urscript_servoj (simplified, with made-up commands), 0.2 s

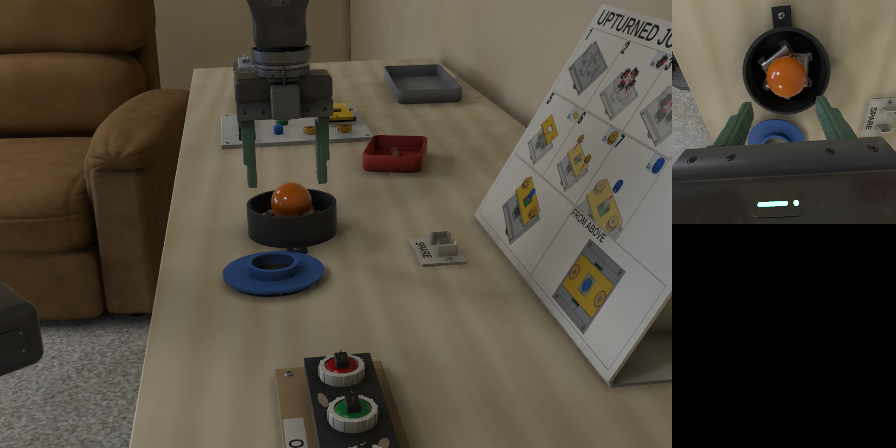R joints 40 31 80 0 69 -95, 399 -371 83, 0 0 -100, 82 -57 0, 72. Torso joints 329. Camera -221 -1161 394, 62 70 -35, 74 -67 -3
servoj([0.6978, 0.5425, 1.3966, -0.0064, 1.2025, -1.6542])
rq_move(87)
set_torso([0.329])

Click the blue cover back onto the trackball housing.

servoj([0.7880, 0.5445, 1.3866, -0.0072, 1.2107, -1.7443])
